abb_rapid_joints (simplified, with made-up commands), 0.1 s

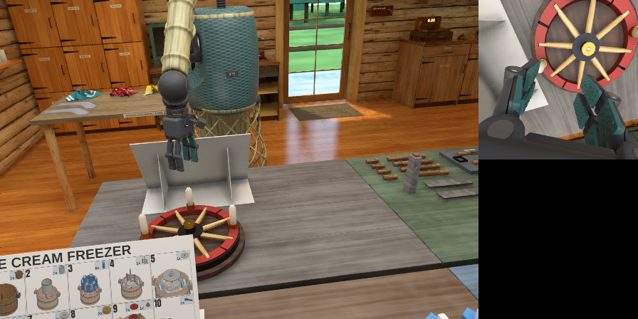R joints 132 -4 -13 93 18 -42 113, 806 -302 254, 0 0 -100, 73 -68 0, 60. Torso joints 746. Base. Camera 1771 -343 696, -88 20 -43, 24 97 -5
MoveAbsJ [132.4,-3.9,-12.8,93.2,18.1,-41.7,113.3], v10, fine, tool0;
g_MoveTo 59.9;
Set_torso [745.7];
Set_base [0.0,0.0,0.0];

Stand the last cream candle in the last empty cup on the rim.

MoveAbsJ [132.9,-3.3,-12.6,91.6,16.6,-43.5,114.5], v150, fine, tool0;
